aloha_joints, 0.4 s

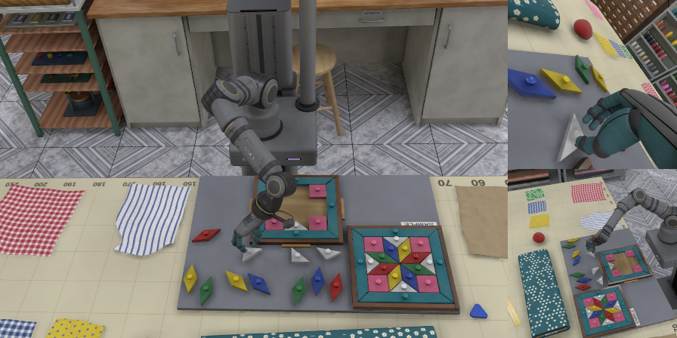R joints -151 -57 -118 85 -87 84 116, 570 -4 55, 0 0 -100, 38 -92 0, 18, tips 13 24 104, 20 54 105, 6 54 105. Torso joints 540. Base. Camera 1477 152 1270, -70 -9 -71, -6 100 -7
[-2.635, -0.995, -2.061, 1.479, -1.519, 1.472, 2.024, 0.22, 0.013, 0.024, 0.104, 0.020, 0.054, 0.105, 0.006, 0.054, 0.105, 0.540, 0.000, 0.000, 0.000]

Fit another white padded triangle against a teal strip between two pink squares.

[-2.636, -0.998, -2.064, 1.484, -1.524, 1.467, 2.031, 0.22, 0.012, 0.024, 0.104, 0.020, 0.054, 0.105, 0.006, 0.054, 0.105, 0.540, 0.000, 0.000, 0.000]
